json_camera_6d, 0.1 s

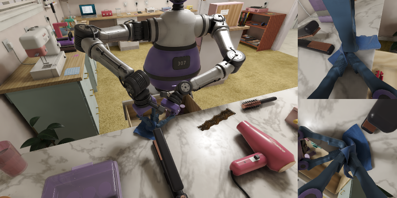R 8 98 641, 24 74 63, -80 51 -30, 2. L 36 114 661, -60 77 -22, -72 -40 56, 1. Camera 694, -3 -79 -61
{"right": {"position": [0.008, 0.098, 0.641], "rotation": [0.546, 0.440, -0.714, -0.804, 0.514, -0.298], "gripper": 0.002}, "left": {"position": [0.036, 0.114, 0.661], "rotation": [-0.341, -0.496, -0.798, -0.724, -0.402, 0.560], "gripper": 0.001}}

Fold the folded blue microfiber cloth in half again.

{"right": {"position": [0.008, 0.098, 0.641], "rotation": [0.655, 0.368, -0.660, -0.720, 0.570, -0.397], "gripper": 0.000}, "left": {"position": [0.037, 0.114, 0.661], "rotation": [-0.341, -0.497, -0.798, -0.724, -0.402, 0.560], "gripper": 0.003}}
